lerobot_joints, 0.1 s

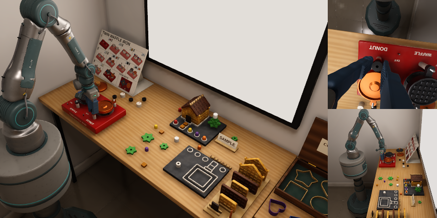R joints -12 27 133 0 20 16, 404 79 101, -2 0 -100, 7 100 0, 25. Torso joints 271. Base. Camera -185 -1105 1139, 53 56 -63, 73 -68 0
{"j1.pos": -12.0, "j2.pos": 27.1, "j3.pos": 133.3, "j4.pos": 0.3, "j5.pos": 20.4, "j6.pos": 15.7, "grip.pos": 27, "t1.pos": 270.6, "forward.pos": 0.0, "left.pos": 0.0, "turn_left.pos": 0.0}

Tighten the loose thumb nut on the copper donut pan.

{"j1.pos": -12.6, "j2.pos": 26.9, "j3.pos": 133.4, "j4.pos": -0.7, "j5.pos": 20.2, "j6.pos": 16.2, "grip.pos": 44, "t1.pos": 270.7, "forward.pos": 0.1, "left.pos": 0.3, "turn_left.pos": 0.0}
